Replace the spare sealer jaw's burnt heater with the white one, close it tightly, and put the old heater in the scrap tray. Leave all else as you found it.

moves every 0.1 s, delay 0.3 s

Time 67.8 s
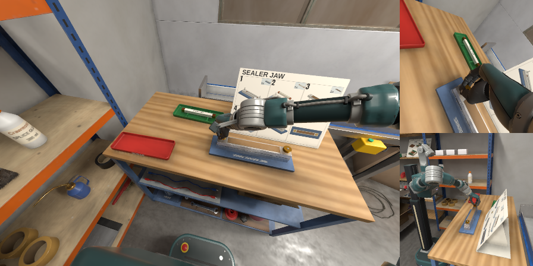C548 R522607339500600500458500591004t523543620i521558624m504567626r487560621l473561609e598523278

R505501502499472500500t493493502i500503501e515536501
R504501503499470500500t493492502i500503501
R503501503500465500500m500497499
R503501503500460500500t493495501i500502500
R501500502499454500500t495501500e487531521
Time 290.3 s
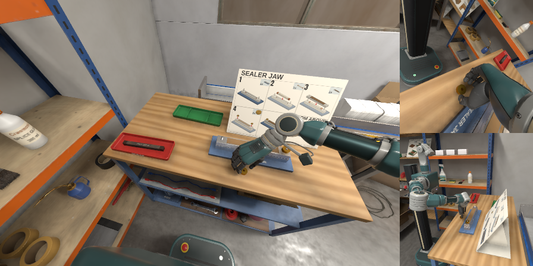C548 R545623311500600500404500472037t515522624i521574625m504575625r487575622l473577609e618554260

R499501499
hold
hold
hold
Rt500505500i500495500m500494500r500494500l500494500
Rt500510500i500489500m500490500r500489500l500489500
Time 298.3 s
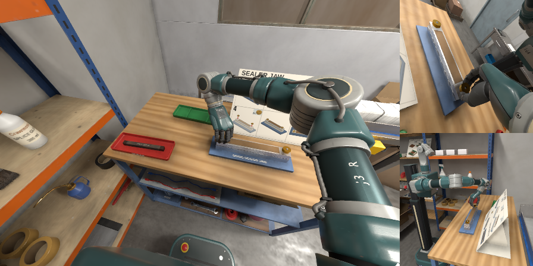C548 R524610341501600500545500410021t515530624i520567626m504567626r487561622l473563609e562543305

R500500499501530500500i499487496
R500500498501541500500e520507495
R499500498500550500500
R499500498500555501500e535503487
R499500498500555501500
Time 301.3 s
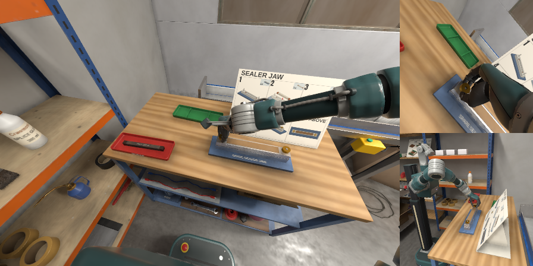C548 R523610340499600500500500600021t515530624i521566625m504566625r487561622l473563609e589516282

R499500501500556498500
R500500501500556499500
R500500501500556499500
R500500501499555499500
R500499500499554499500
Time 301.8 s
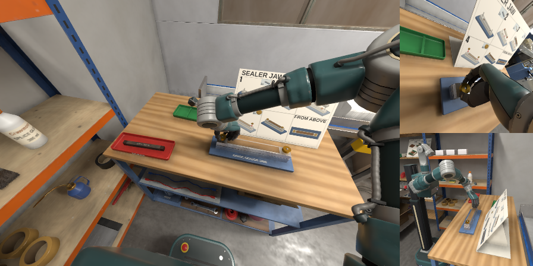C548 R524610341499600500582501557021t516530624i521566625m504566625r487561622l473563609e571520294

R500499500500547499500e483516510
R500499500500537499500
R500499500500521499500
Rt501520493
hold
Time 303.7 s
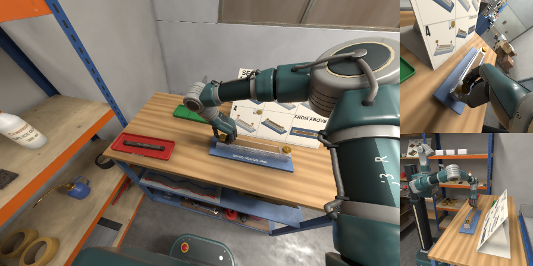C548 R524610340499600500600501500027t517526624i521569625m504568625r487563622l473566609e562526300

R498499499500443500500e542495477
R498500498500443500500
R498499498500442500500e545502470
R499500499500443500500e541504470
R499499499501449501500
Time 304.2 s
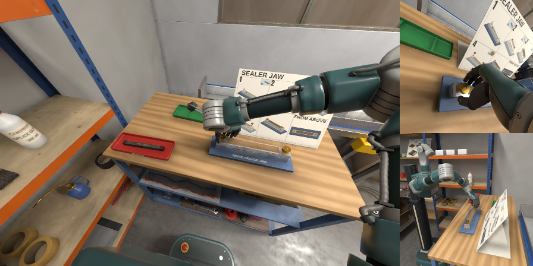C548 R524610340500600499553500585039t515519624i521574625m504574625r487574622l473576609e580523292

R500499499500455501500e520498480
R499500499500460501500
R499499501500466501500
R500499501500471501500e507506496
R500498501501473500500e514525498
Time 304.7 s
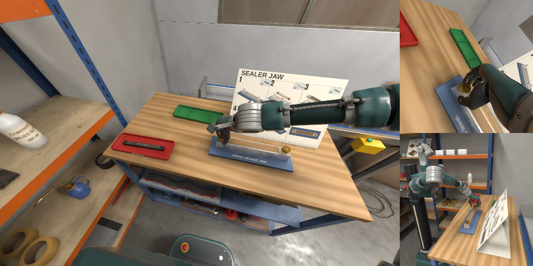C548 R523610339501600499464501593039t515520624i521574625m504574625r487574622l473576609e597524279

R499500500501472500500e521545499
R500500500500468500500e520558501
R500500500500464500500e512561505
R500500500500460500500e502556509
R500500499500453499500
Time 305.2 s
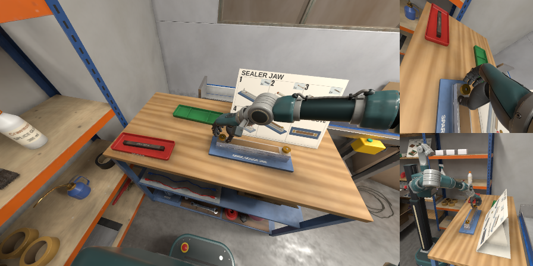C548 R523610340500600500422500562039t515520624i521574625m504574625r487574622l473576609e603531277

R500499500500446499500
R499498500501443500500
R498500501500442500500e460508534
R499500500500442499500
R499499501500442498500e452493532
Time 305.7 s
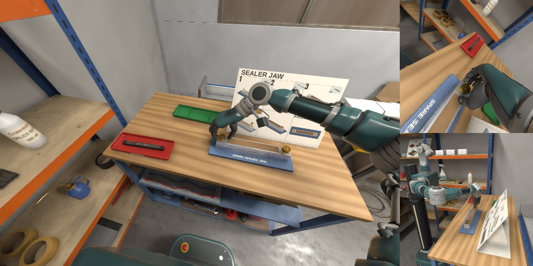C548 R524609340500600500400500493039t515520624i521574625m504574625r487574622l473576609e601553284

R499499500500442498500
R499499501501442498500e453491524
R499501500501442498500e456483519
R499499501501443498500
R500499501501450497500e471483509
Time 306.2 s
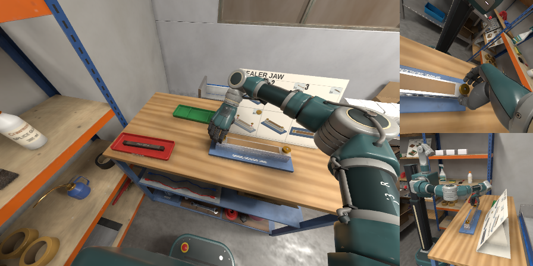C548 R524610340498600500452499412039t515520624i521574625m504574625r487574622l473576609e580555298

R499498501501461498500e479479505
R500499500501477498500
hold
hold
hold
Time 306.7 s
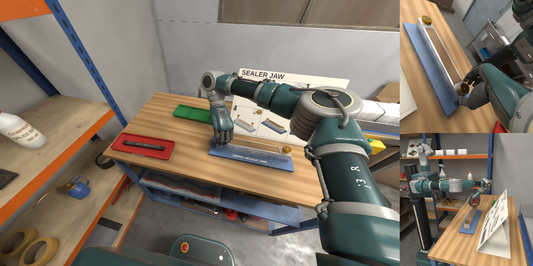C548 R524610340499600500538500407039t515520624i521574625m504574625r487574622l473576609e565547304

hold
Rt500506500i500494500m500495500r500494500l500494500
Rt500511500i500489500m500489500r500489500l500489500
R499500499500501500500t500506499i500497499m500499499r500494500l500494500
R499500499500502500500t499500500i500498500m500499500l500499500
R499499499500503500500t500498500i500499500m500496500r500497500l500498500
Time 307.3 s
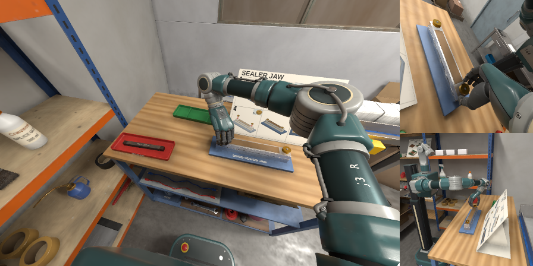C548 R524610340500600500545500411037t515521624i521573625m504573625r487573622l473575609e564545304

R499499499500505500500t500505499i500496500m500497500r500495500l500495500
R499499499500509500500t501511498i500494499m500497499r500497500l500497500
R499500500500514500500t501512497i500494498m500498499r500498499l500497500
R499500499500523500500t501512497i500493498m500497499e506502498
R499500499501533500500t502513497i499492498m500496499
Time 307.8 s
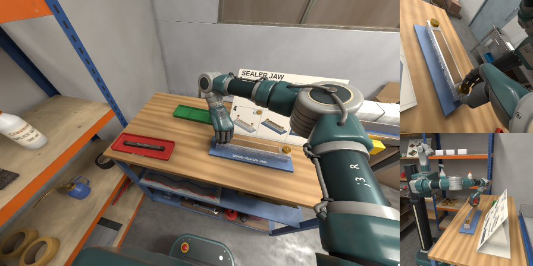C548 R524610340500600500541500409025t515526624i521567626m504566625r487564622l473566609e564546304

R499500498501545500500
R499500498500553501500t502513497i499490498m500494499r500498500l500499500e532507489
R499500498500558501500t501514496l500498500
R499500498500559500500t501516495i500489497m500494498e544500478
R498500498500559501500t502518495i500488497
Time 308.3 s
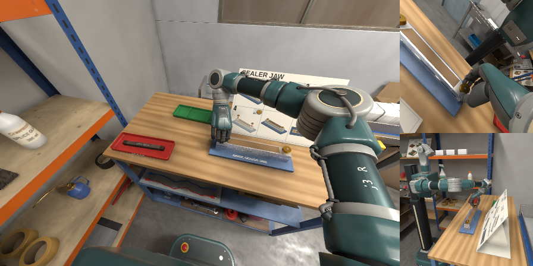C548 R524609341500600501495501400022t515529624i521566625m504566625r487562621l473564609e570547303

R498500498500559501500t502520494i499488496m501494498e545492469
R498500498501559501500t502521493i499488496
R498500498500558500500e535481467
R498500498500554501500t503521493
R497500498500550501500e515469477
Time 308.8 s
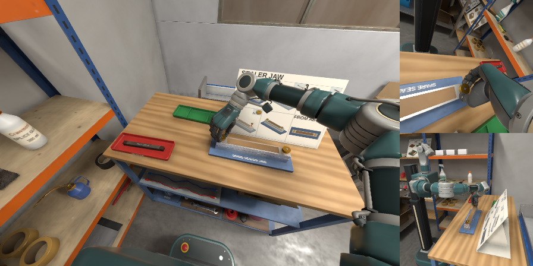C548 R524610340500600500413500452021t515528624i522564626m504565625r487560621l473562609e591547291

R497501498501543500500
R497501499501535500500
R497501499500529500500t505521493m500493497e482455497
R497501499500527500500
R497501499500525499500
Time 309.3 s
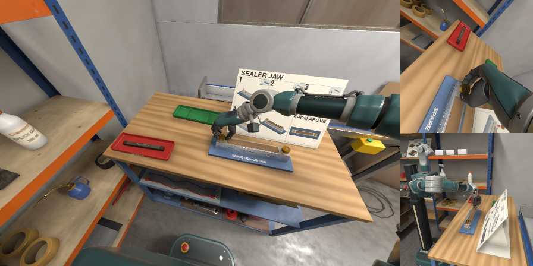C548 R523610340500600500408500539021t513529624i521564625m504565625r487560621l473562609e602534279

R499500498500521499500e454451503
R499500498500516499500e477478501
R499501498500514499500t507521493
R499501499500514499500
R499500499500514499500
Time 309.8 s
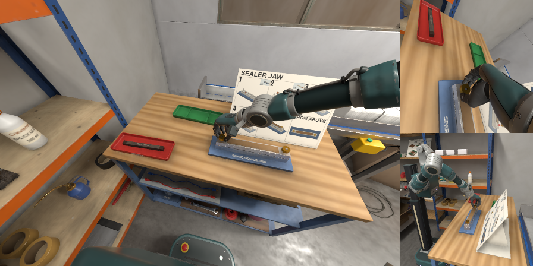C548 R523610340499600500435500576020t513529624i521564625m504566625r487560621l473562609e585508278

R498500499500514499500
R498500499501514498500
R498500499501514498500
R498500499500523499500t504519494i499487496m500491497e494505508
R499500500500539499500
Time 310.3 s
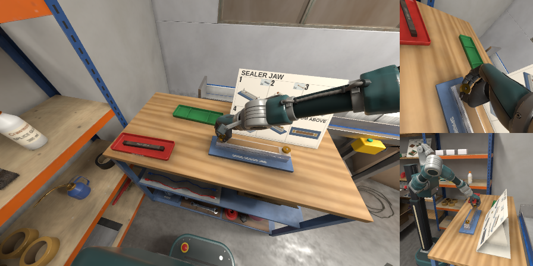C548 R523610340499600499455500589020t515530623i521565625m504566625r487560621l473562609e589512278

R499500500500553499500e478512525
R499500500500558499500
R499500500500559499500
R499500500500559498500
R500500500499560498500
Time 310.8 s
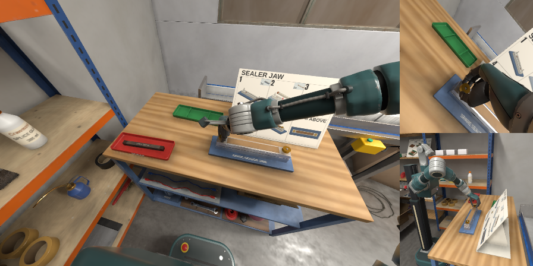C548 R523610340499600500507500600020t516531623i521565625m503566625r487560621l473562609e586515284

R500500500499560499500t501518494m501492497
R500500499499560499500
R500500499500559499500e472519516
R500500499499553499500t499519494m501493498
R500500499499544499500
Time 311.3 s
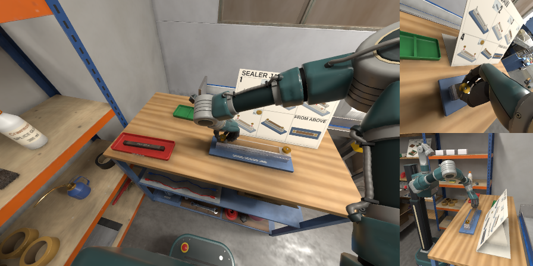C548 R524610340499600500589501545020t518530624i521565625m503565625r487560621l473562609e568521297

R500500498500531500500
R500500498500515500500
hold
Rt499520493
R499500498
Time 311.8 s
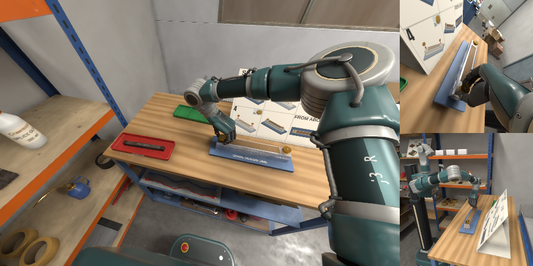C548 R524610340500600500593500464020t517529624i521565625m504565625r487560621l473562609e559529302

R499499499500500500500
hold
hold
hold
R499500498500498500500t498517495i499489497m500494498
R499500498500495500500t499507498i500496499m500498499
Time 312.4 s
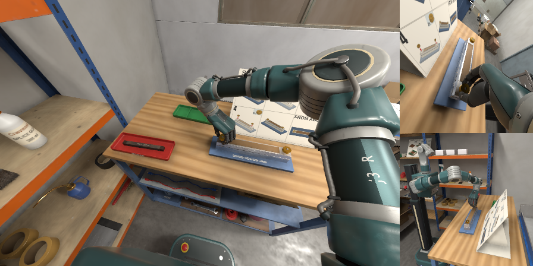C548 R524610340500600500591500459020t517529624i521565625m504565625r487560621l473562609e559530302

R499500498500491500500t500499500i500501500m500501500
R499500498500484500500t500499500i500501500r500501500l500501500
R499500498501468500500t499499500i500502500m500502500r500503500l500503500
R499500499501452499500t499498500i500502500m500503500r500504500l500504500e513484491
R499499499500443499500t499496500i500504500m500505500r500506500l500506500
R499499499500441499500t498493500i499507500m500507500r500511500l500512500e533494487
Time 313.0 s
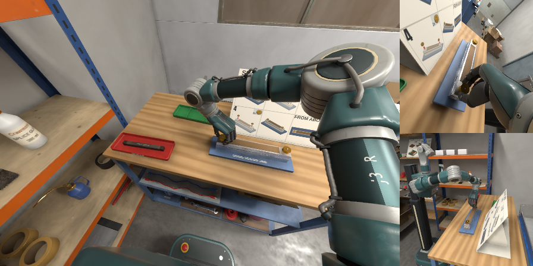C548 R524610340499600500595500469024t518527624i522566626m504566625r487560621l473562609e559529302

R499499499500442500500r500510500
R499500499500442500500i500503500
R498499499501442500500t499499500e543495476
R498499498501442500500
R498499498500442500500e545501470
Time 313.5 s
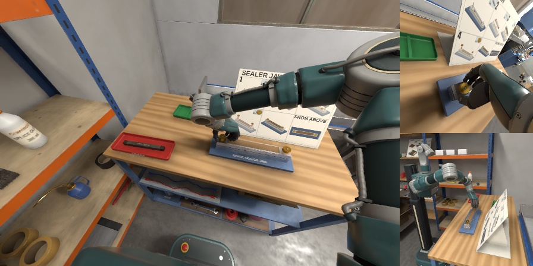C548 R524610340500600499582501557037t516521624i521574626m504573625r487571621l473574609e572524296

R499500498500443500500
R499499499501448500500e531502474
R499499499500454501500
R499499500500459501500
R499499500500466501500
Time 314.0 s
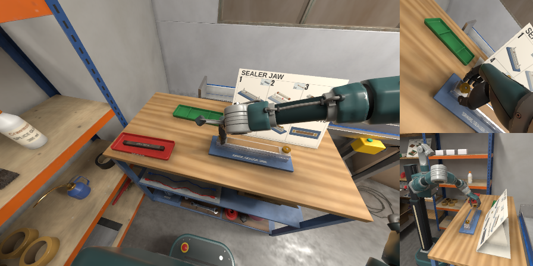C548 R523610340501600499497501600039t515520624i522574626m504574625r487574621l473576609e592524284

R499499501501471501500
R499499501501473500500e514523498
R499500500501473500500e521544499
R501500499500469500500e521556500
R500499499500464500500e513561504
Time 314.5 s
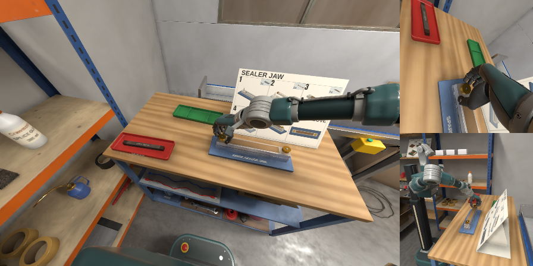C548 R523610340500600500435500576039t515520624i522574626m504574625r487574621l473576609e598522277

R500499500500460500500e503558509
R500500500500454499500
R500500500500448499500
R498499500500443500500
R498499500500442500500e461510533
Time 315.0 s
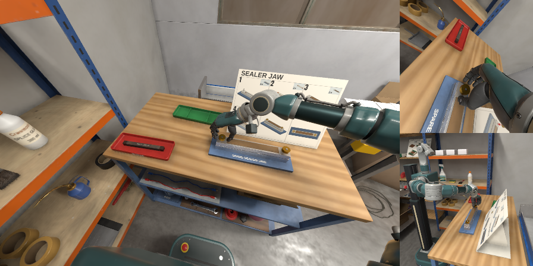C548 R523610340500600500405500530039t515520624i522574626m504574625r487574621l473576609e605548279

R499500501500442499500
R499500501501442499500e452494533
R499499501500442499500
R499498501501442498500e453491524
R499499500501442498500e456482519
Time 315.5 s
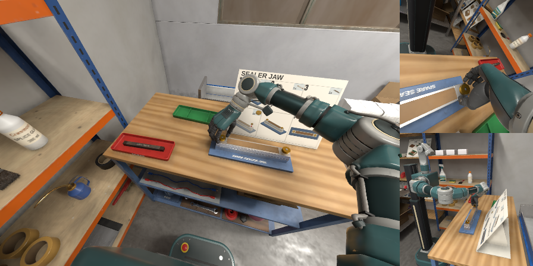C548 R524611340499600500420499440039t515520624i522574626m504574625r487574621l473576609e589557293

R499499500501443498500
R500498501501450497500e471483509
R499499501501459497500e477481506
R500499501501475498500
hold
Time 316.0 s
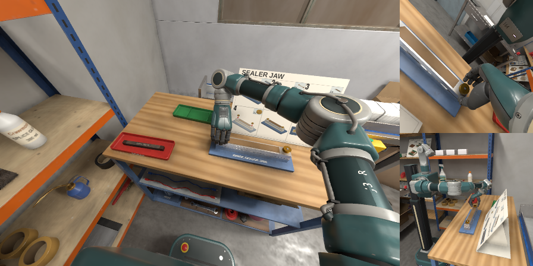C548 R524609340498600500508500400039t515520624i522574626m504574625r487574621l473576609e569550303

hold
hold
hold
Rt500505500i500494500m500495500r500496500l499495500
Rt500511500i500489500m500489500r500490500l499489500
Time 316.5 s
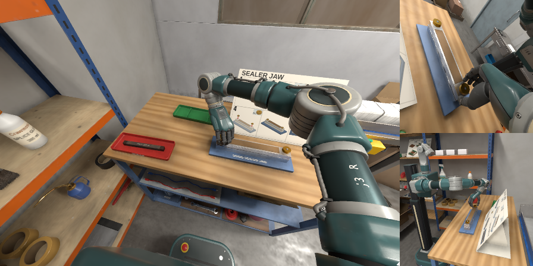C548 R524610341499600500545500411039t515520624i522574626m504574625r487574621l473576609e564546304

R499500499500501500500t500504500i499497500m500499500r500494500l500494500
R499500499500502500500t501511498i499494499m500497499r500494500l500494500e498497500
R499500499500503500500t500499500i500498500m500496500r500498500e498497500
R498499499500505500500t500505499i500494499m500496500r500494500l500495500e499500500
R499499498500509500500t500510497i500492498m500497499
R499500499500514500500t501516495i499490497m500497498
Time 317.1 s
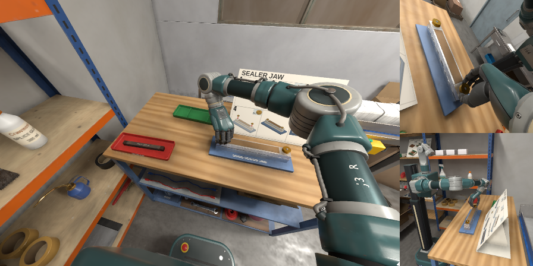C548 R524610341500600500544500410026t515527624i521567626m504569625r487566621l472568609e564546304

R499500499500523500500t501515496l500499500
R498499498500533500500m500495498r500499500l500499500
R498499498501545500500m500495499e522505493
R498500498501553500500t502514496l500499500
R498500498501557501500e540502483
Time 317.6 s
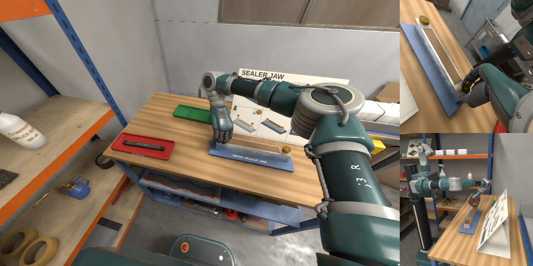C548 R524610341500600500524500403021t515529624i521565625m504566625r487561621l472563609e566547304

R498500498500559501500
R498500498500559501500e547497472
R498500498500559501500
R498500498501559501500t501516496i500490498e542489467
R498500498500558501500
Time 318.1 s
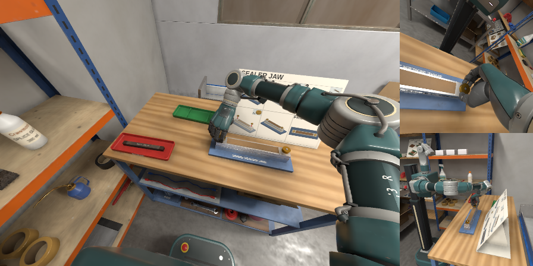C548 R524610340501600500439501421021t516529624i521565625m504565625r487560621l472562609e582549297

R497500498500555501500t502519494i499490497e525476472
R497500499500550501500t504521493i499489496m501495498
R498500499501543500500t505522493e502461485
R498500499501534500500m501494498
R497500499501527500500e484458497
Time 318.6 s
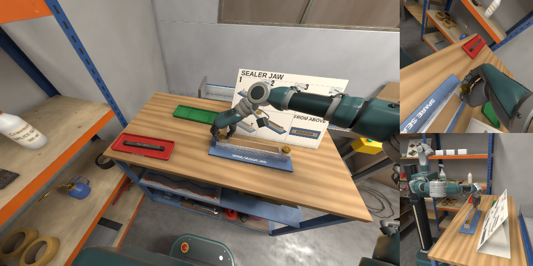C548 R524610340500600499400500509021t514528624i521564626m504565625r487560621l472562609e601542282

R497500499500524500500
R497501499500523499500e458444504
R498501499500521499500e453448504
R499500499500517499500e467468502
R499500499500515499500
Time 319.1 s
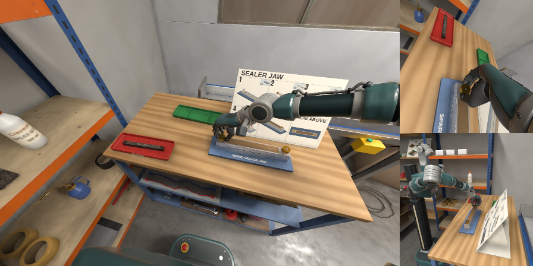C548 R523610340499600500422499563020t514529624i521564625m504566625r487560621l472562609e596521278

R499501499500514499500t507521493m500493497
R499500499500514499500e517519502
R499500499501514499500
R499500500501515499500
R498500500501515499500t504518494i499487496m500491497
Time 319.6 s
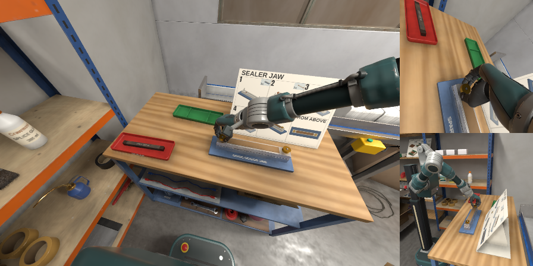C548 R523610340499600499445500583020t514530624i521564625m504566625r487560621l472562609e586508278

R498500500500519499500e496506507
R499500500500534499500
R499500500500550499500e480511523
R499500500500558499500
R500500501500560499500
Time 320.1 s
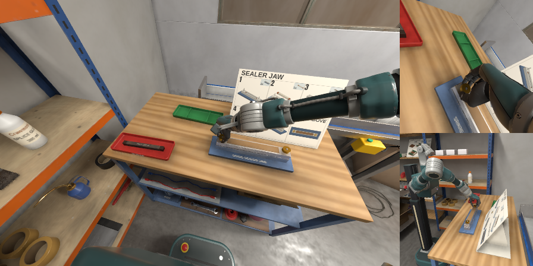C548 R523610340499600500469500595020t516531623i521565625m503567625r487560621l472562609e590515279

R500500500500560498500
R500500500499560498500
R500500500499559499500t500518494i499486496m501493497
R500500499499559499500
R500500499500559499500
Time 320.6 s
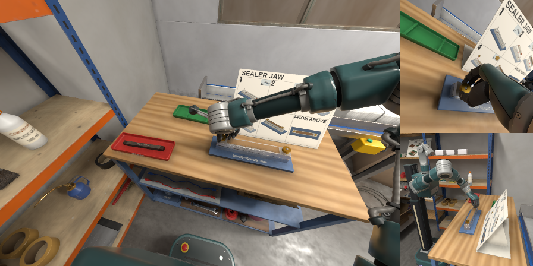C548 R523610340498600500559501581019t518531624i521565625m503566625r487560621l472562609e576519292

R500500499500556499500t498519494e477519513
R500499498500547500500
R500499498499535500500
R500500498499519500500
R499499498500507500500
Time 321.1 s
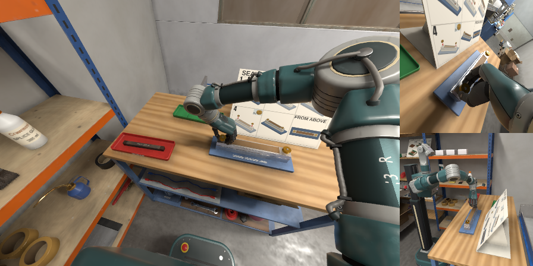C548 R524610340500600501600500492020t519530624i522565626m504565625r487560621l472562609e561528301

hold
hold
R499499499500500500500
Rt498520493i499488496
hold
